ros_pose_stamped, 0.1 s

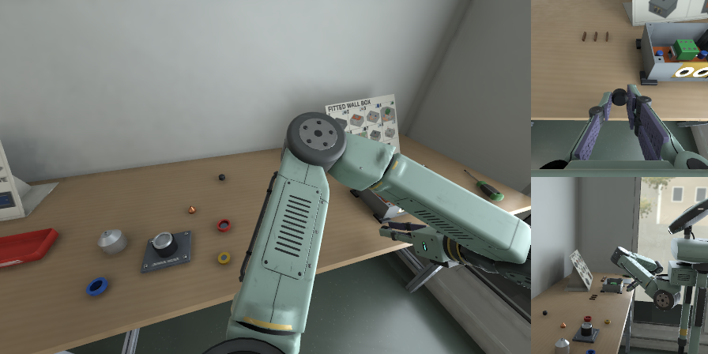R 451 -439 64, 73 0 -68, 0 -100 0, 24. Base. Head -16 37. Camera 239 -23 492, 77 -21 -61, -27 -96 0
pose: {position: {x: 0.4505, y: -0.4385, z: 0.0638}, orientation: {x: -0.917, y: 0.000, z: -0.400, w: 0.002}}
gripper: {position: 0.0235}
base: {forward: 0.0000, left: 0.0000, turn_left: 0.000}
head: {pan: -0.272, tilt: 0.652}

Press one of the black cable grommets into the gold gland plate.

pose: {position: {x: 0.4474, y: -0.4906, z: 0.0628}, orientation: {x: -0.881, y: -0.001, z: -0.473, w: 0.002}}
gripper: {position: 0.0000}
base: {forward: 0.0000, left: -0.0001, turn_left: 0.000}
head: {pan: -0.271, tilt: 0.652}
